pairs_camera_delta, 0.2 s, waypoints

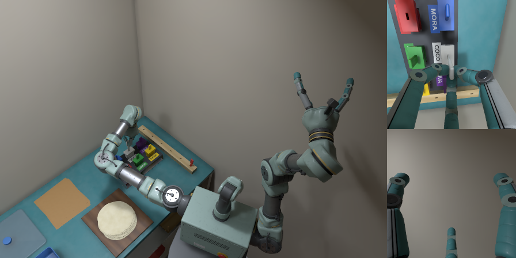R 361 -116 852, 17 -85 50, 86 37 34, 142, tips 0 -82 147, 71 41 147, -71 41 147. L -367 71 1671, -24 64 73, -95 -32 -3, 3, tips 0 9 146, 10 -6 146, -7 -4 146. Base. Camera 1533, 7 -64 -76

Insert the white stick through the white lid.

R: position x=+0 y=+0 z=+0 index index_x=+0 index_y=+0 index_z=+0 middle middle_x=+0 middle_y=+0 middle_z=+0 | L: position x=-1 y=+8 z=+9 rotation rx=+0.3 ry=-0.3 rz=-1.0 grip=-3 thumb thumb_x=+1 thumb_y=-12 thumb_z=-7 index index_x=-14 index_y=+12 index_z=-10 middle middle_x=+11 middle_y=+7 middle_z=-7 | base forward=+0 left=+0 turn_left=+0.0
